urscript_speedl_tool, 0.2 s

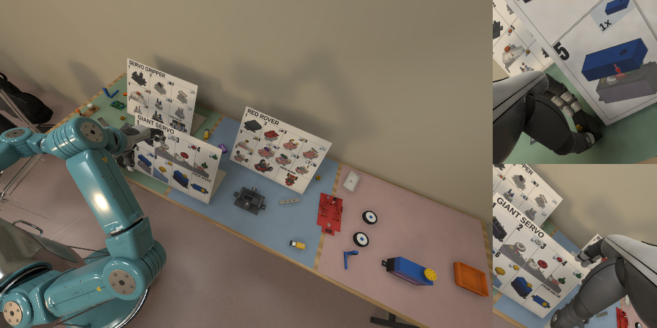R -251 528 336, 0 100 0, 46 0 89, 96, tips 15 -12 123, 21 106 124, 4 106 125. L -499 907 525, 0 100 0, -22 0 -98, 39, tips 15 -20 124, 21 -72 125, 5 -75 125. Base. Camera 949, 8 86 51, 100 -9 0

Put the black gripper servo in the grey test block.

speedl(in_tool([0.000, 0.000, 0.000, 0.00, 0.00, 0.00]), a=5) # right
rq_move(0) # right
set_thumb([0.000, 0.000, 0.000]) # right
set_index([0.000, 0.000, 0.000]) # right
set_middle([0.000, 0.000, 0.000]) # right
speedl(in_tool([0.001, 0.001, -0.021, 0.00, 0.00, 0.00]), a=5) # left
rq_move(194) # left
set_thumb([0.005, -0.021, -0.003]) # left
set_index([0.000, 0.012, -0.003]) # left
set_middle([0.000, 0.012, -0.003]) # left
set_base([0.000, 0.000, 0.00])
